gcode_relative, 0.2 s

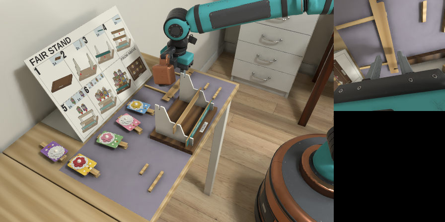R 661 359 53, 1 0 -100, -98 -22 -1, 40. Base. Camera 99 1033 720, 48 -54 -69, -74 -67 0

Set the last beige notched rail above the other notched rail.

G91 G1 X-0.2 Y0.0 Z-11.2
